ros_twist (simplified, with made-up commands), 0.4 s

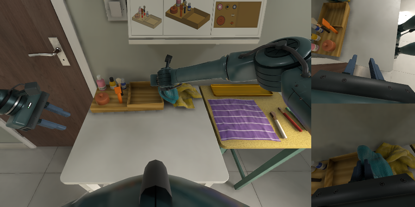R 677 -29 113, 77 5 -64, 5 -100 -1, 9. L 396 305 164, 22 -48 -85, -97 0 -25, 36. Base. Head 0 46. Camera 110 0 538, 70 0 -72, 0 -100 0

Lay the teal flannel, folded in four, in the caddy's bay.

right_twist: {linear: {x: -0.005, y: 0.154, z: -0.049}, angular: {x: 0.20, y: 0.01, z: 0.00}}
right_gripper: {position: 0.004}
left_twist: {linear: {x: 0.000, y: 0.000, z: 0.000}, angular: {x: 0.00, y: 0.00, z: 0.00}}
left_gripper: {position: 0.036}
cmd_vel: {linear: {x: 0.000, y: 0.000}, angular: {z: 0.000}}
head: {pan: 0.00, tilt: 0.00}
